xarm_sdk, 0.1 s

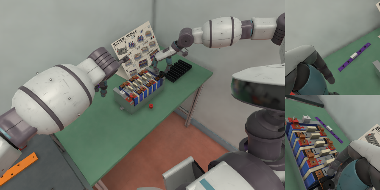R 753 -168 165, 0 0 -100, 61 79 -1, 31, tips 21 32 154, 34 84 155, 9 84 155. L 641 260 309, 1 0 -100, -93 -36 0, 11, tips 22 -36 153, 23 -81 155, 9 -54 93. Base. Camera 102 331 850, 58 -32 -75, -50 -87 -2
right.set_servo_cartesian([753.1, -168.1, 165.2, -179.7, 0.1, 142.3])
right.set_gripper_position(225)
right.move_thumb(21.0, 31.9, 153.8)
right.move_index(33.9, 83.8, 155.0)
right.move_middle(8.6, 83.8, 154.5)
left.set_servo_cartesian([640.6, 259.6, 309.0, -179.7, -0.4, -69.2])
left.set_gripper_position(80)
left.move_thumb(21.7, -35.8, 153.5)
left.move_index(22.9, -80.5, 155.5)
left.move_middle(8.7, -54.3, 92.7)
base.move(0.0, 0.0, 0.0)

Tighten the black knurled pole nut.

right.set_servo_cartesian([753.8, -168.5, 164.3, -180.0, -0.3, 158.0])
right.set_gripper_position(227)
right.move_thumb(21.2, 32.0, 153.8)
right.move_index(34.6, 84.1, 155.0)
right.move_middle(8.6, 84.0, 154.5)
left.set_servo_cartesian([640.6, 259.8, 308.3, -179.8, -0.4, -69.2])
left.set_gripper_position(82)
left.move_thumb(21.8, -35.5, 153.5)
left.move_index(22.5, -80.3, 155.4)
left.move_middle(8.7, -54.3, 92.9)
base.move(-0.1, 0.1, 0.0)
